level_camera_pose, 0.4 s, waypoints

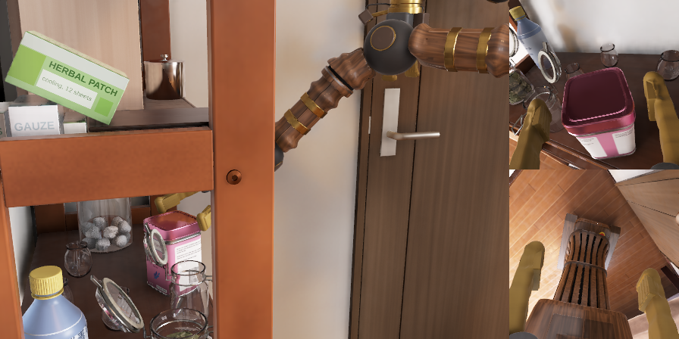R 307 97 1137, 0 100 0, 62 0 78, 100. L -121 304 853, -67 31 -67, -71 0 71, 100. Camera 429, 0 26 97, 100 0 0
R577524534500600500562500578100 L470576463433531433429500571100

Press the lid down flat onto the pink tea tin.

L468572462432532434430500571060
